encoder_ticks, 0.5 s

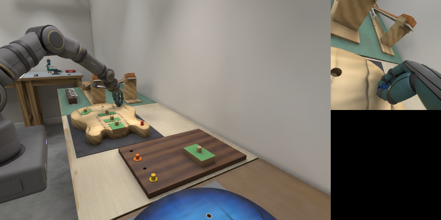R joints -45 54 -7 69 18 17 -15, 520 425 60, 5 5 -100, 73 68 7, 4, tips 13 30 103, 20 45 104, 5 49 103. Torso joints 576. Base. Camera 230 -580 368, 48 82 -32, 86 -50 2
1534,2664,1972,2834,2257,2240,1878,4,13,30,103,20,45,104,5,49,103,576,0,0,2048

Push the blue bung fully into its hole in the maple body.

1528,2632,1961,2836,2249,2279,1890,6,13,29,103,20,46,104,5,50,103,575,0,0,2048
